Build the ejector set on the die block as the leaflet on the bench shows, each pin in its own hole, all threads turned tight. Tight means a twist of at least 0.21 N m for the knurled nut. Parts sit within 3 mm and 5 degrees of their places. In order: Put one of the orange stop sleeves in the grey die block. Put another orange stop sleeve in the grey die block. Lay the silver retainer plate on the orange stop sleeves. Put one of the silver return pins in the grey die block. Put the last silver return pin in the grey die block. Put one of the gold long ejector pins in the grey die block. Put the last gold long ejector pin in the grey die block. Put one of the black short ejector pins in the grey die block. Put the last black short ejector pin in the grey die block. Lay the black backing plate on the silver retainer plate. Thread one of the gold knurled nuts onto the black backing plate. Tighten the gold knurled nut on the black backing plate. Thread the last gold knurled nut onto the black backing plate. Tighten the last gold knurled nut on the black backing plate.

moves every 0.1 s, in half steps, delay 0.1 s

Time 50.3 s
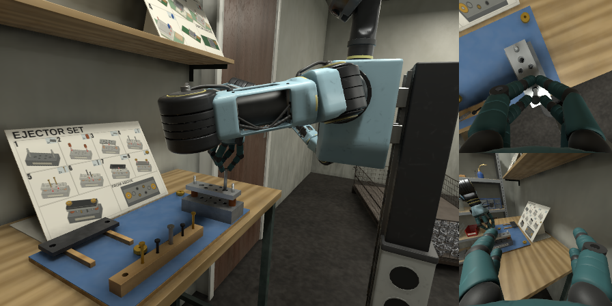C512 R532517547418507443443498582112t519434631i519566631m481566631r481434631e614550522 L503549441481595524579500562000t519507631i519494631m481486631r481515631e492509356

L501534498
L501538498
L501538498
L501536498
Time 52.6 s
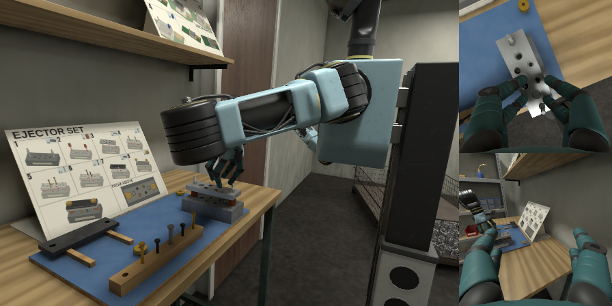C512 R532517547418507443443498582112t519434631i519566631m481566631r481434631e614550522 L503559440482595524578500562025t519521631i519480631m481479631r481520631e494513354

L460478421498492500500
L448494400498490499500
L443508386498488499500
L437514380498488499500
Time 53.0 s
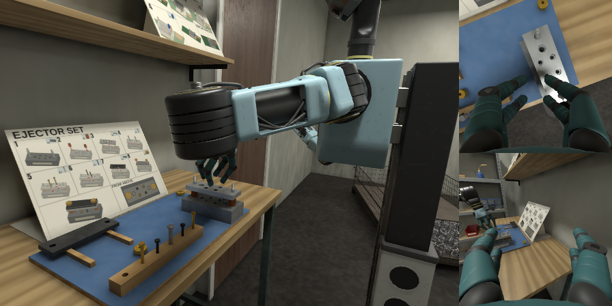C512 R532517547418507443443498582112t519434631i519566631m481566631r481434631e614550522 L496555428481596523576500565026t519521631i519479631m481479631r481521631e498508342

L437516378498488499500
L436518376498488499500
L435518378498488500500
L437518380498488500500
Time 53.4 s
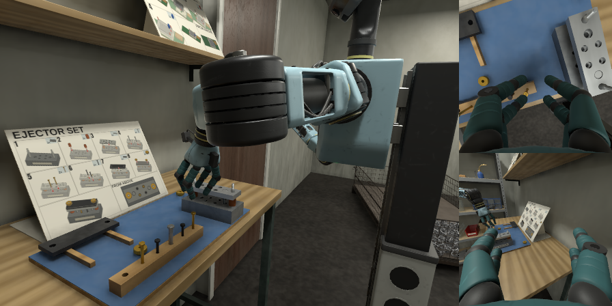C512 R532517547418507443443497582112t519434631i519566631m481566631r481434631e614550522 L486558409481596521571499570026t519521631i519479631m481479631r481521631e512501325

L441518387498488500500
L452520405498490500500
L464518429498492500500
L479516456
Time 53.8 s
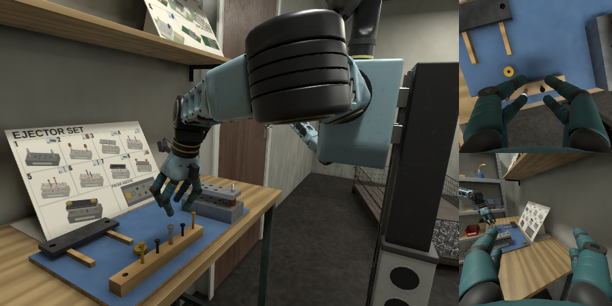C512 R532517547418507443443497582112t519434631i519566631m481566631r481434631e614550522 L476562392480596519567500574026t519521631i519479631m481479631r481521631e523493316

L488510478
hold
L501502496
hold
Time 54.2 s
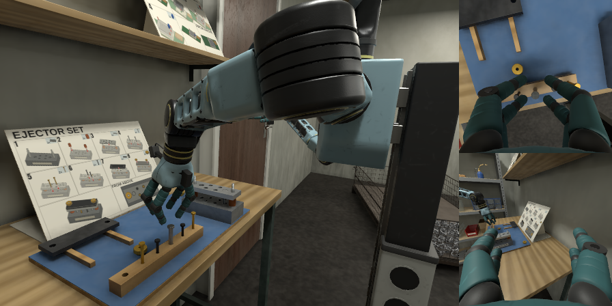C512 R532517547418507443443497582112t519434631i519566631m481566631r481434631e614550522 L474563388479596518566500575026t519521631i519479631m481479631r481521631e526492315

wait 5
L502498501
hold
hold
L502500501
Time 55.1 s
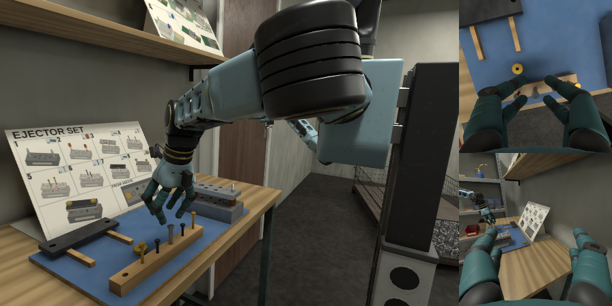C512 R532517547418507443443497582112t519434631i519566631m481566631r481434631e614550522 L474563388479596518566500575026t519521631i519479631m481479631r481521631e526492315

hold
L502500500
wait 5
L502504500
L500508498
L500518498
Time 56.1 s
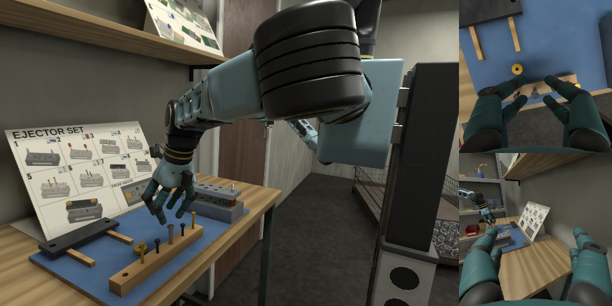C512 R532517547418507443443497582112t519434631i519566631m481566631r481434631e614550522 L474564388479596518566500575026t519521631i519479631m481479631r481521631e525492315

L500524498t500495500i500505500m500505500r500495500
L502524500
L502518500t500495500i500505500m500505500r500495500
Lt500495500i500505500m500505500r500495500
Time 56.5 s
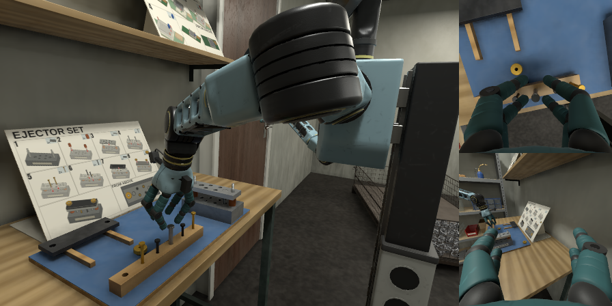C512 R532517547418507443443497582112t519434631i519566631m481566631r481434631e614550522 L474567388479596518566500575019t519518631i519482631m481482631r481518631e525493316

L502506500t500495500i500505500m500505500r500495500
L502502500t500495500i500505500m500505500r500495500
Lt500495500i500505500m500500499r500501500
Lt500495500i500505500r500501500
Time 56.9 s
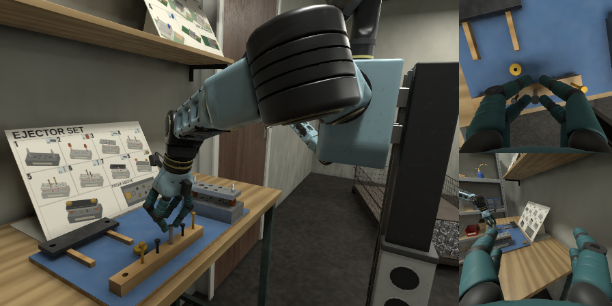C512 R532517547418507443443497582112t519434631i519566631m481566631r481434631e614550522 L474568388479596518566500575008t519512631i519488631m481485632r481514632e524493316

Lt500495500i500505500m500500499
Lt500495500i500505500
Lt500498499i500504498m500505499r500493498
L502496500t500496497i500508496m500510497r500488496
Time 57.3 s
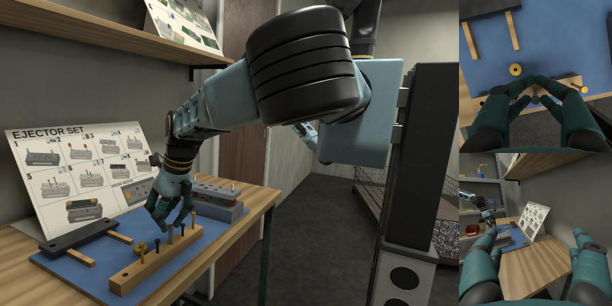C512 R532517547418507443443497582112t519434631i519566631m481566631r481434631e614550522 L474568388479596518566500575000t519506631i519492632m481485631r481516632e524493316

L502488500t500499498i500504497m500505498r500494497
L502474500i500503498r500495498
L502450500
L503426505
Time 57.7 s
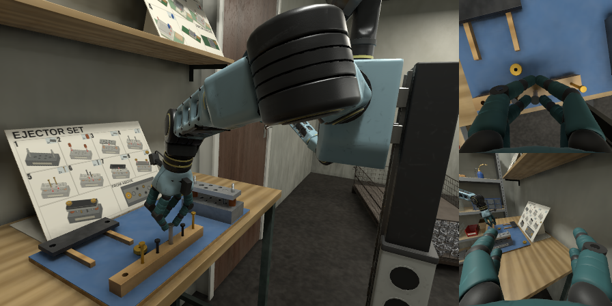C512 R532517547418507443443497582112t519434631i519566631m481566631r481434631e614550522 L474567388479596518566500575000t519507630i519494630m481485631r481514631e525493316

L506416525500506500500m500505499
L512420549500514500500
L516438582500524498500
L521454610500532498500
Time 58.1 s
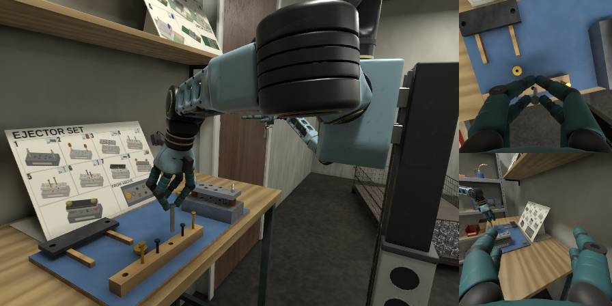C512 R533517547418507443443497582112t519434631i519566631m481566631r481434631e614550522 L475554393480596519569500573000t519507630i519494630m481485631r481514631e522493317

L524466630500536500500e401550572
L527472640500538500500m500505498e397548590
L529474643500540502500e400540603
L531476643502542500500e407532616
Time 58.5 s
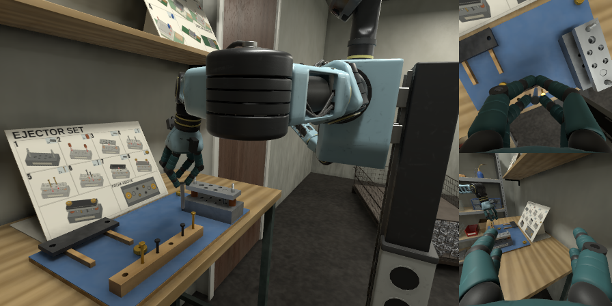C512 R532517547418507443443498582112t519434631i519566631m481566631r481434631e614550522 L478548413485596522582500558000t519507630i519494630m481485631r481514631e506501330

L531476643502542500500
L531478641502540500500
L529484633502538501500
L526492619502534501500
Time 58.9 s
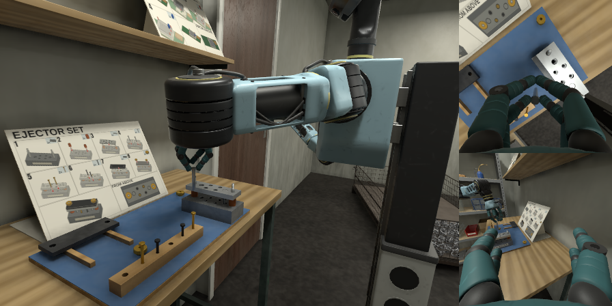C512 R532517547418507443443497582112t519434631i519566631m481566631r481434631e614550522 L483545436491596525593499538000t519507630i519494630m481486631r481514631e494505350

L521504592500526502500
L515514560502518501500
L510518531
L505514511
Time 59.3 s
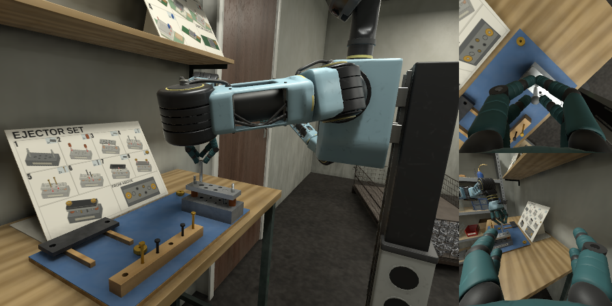C512 R532517547418507443443498582112t519434631i519566631m481566631r481434631e614550522 L486546451494596526597500524000t519507630i519494630m481486631r481514631e490507362

L500508502
L500504500500500500500
hold
L501500498
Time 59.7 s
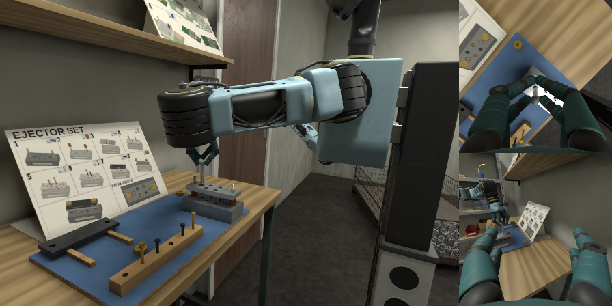C512 R532517547418507443443497582112t519434631i519566631m481566631r481434631e614550522 L486547452494596526597500523000t519507630i519494630m481486631r481514631e490508362

hold
hold
hold
hold
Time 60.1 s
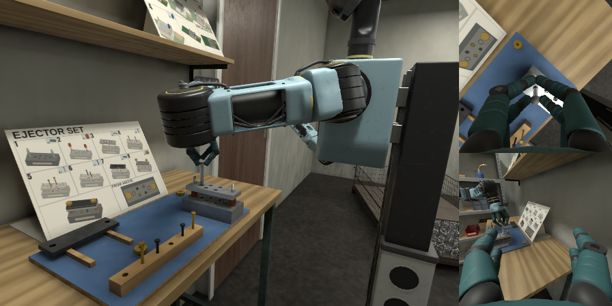C512 R532517547418507443443498582112t519434631i519566631m481566631r481434631e614550522 L486547452494596526597500523000t519507630i519494630m481486631r481514631e490508362

L501498496
hold
hold
hold
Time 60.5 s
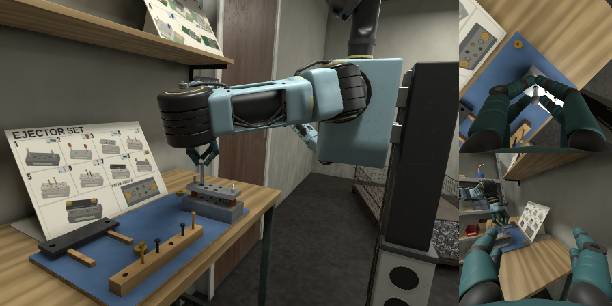C512 R532517547418507443443498582112t519434631i519566631m481566631r481434631e614550522 L486547452494596526597500523000t519507630i519494630m481486631r481514631e490508362

hold
hold
hold
hold
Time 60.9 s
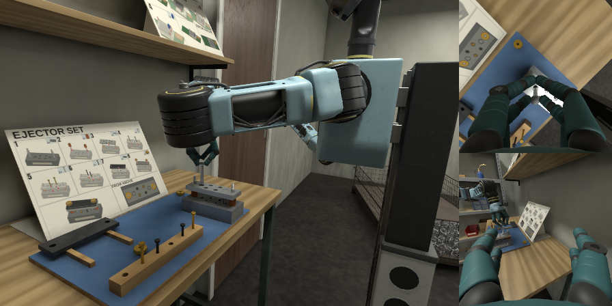C512 R532517547418507443443498582112t519434631i519566631m481566631r481434631e614550522 L486547452494596526597500523000t519507630i519494630m481486631r481514631e490508362

L501500498
L501504498
L500510498
L500514500
L500522500
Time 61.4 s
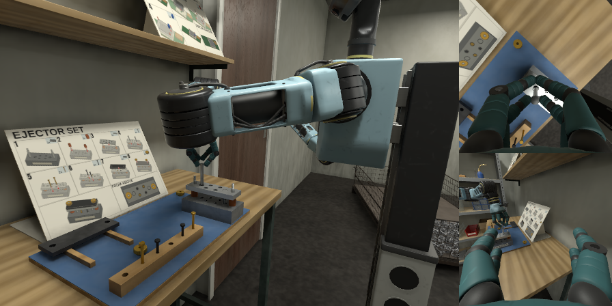C512 R532517547418507443443498582112t519434631i519566631m481566631r481434631e614550522 L486548452494596526597500523000t519507630i519494630m481486631r481514631e490508362

L502528500
L501536498
L503538497
L501538498
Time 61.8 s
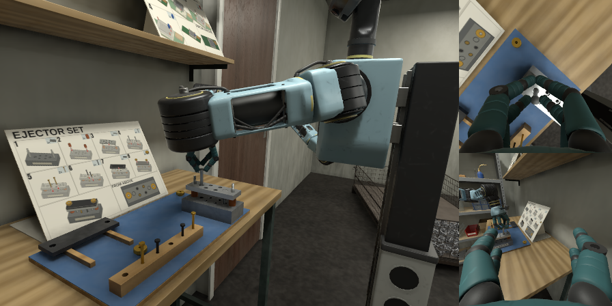C512 R532517547418507443443498582112t519434631i519566631m481566631r481434631e614550522 L486554452494596526597500523000t519507630i519494630m481486631r481514631e491510361

L501536498
L501534498
L501532498
L501526498
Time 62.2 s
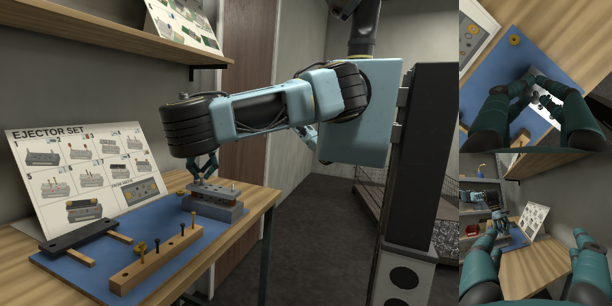C512 R532517547418507443443498582112t519434631i519566631m481566631r481434631e614550522 L486560452494596526597500523000t519507630i519494630m481486631r481514631e492512361

L501518498
L501510498t500502500i500499500m500503499r500497499
Lt500508501i500492501m500499500r500502500
Lt500511501i500488501m500496500r500505500
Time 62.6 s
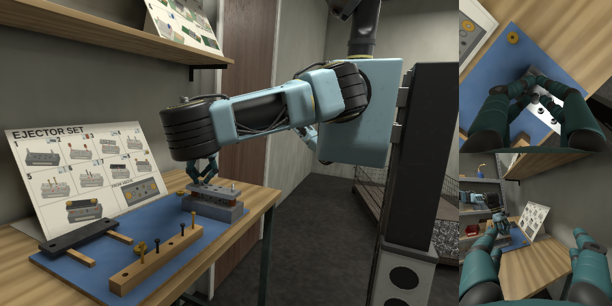C512 R532517547418507443443498582112t519434631i519566631m481566631r481434631e614550522 L486562452494596526597500523001t519509630i519492631m481485631r481515631e492513361

Lt500510501m500496500r500505500
Lm500496500
Lt500502500i500497500m500498500
hold
hold
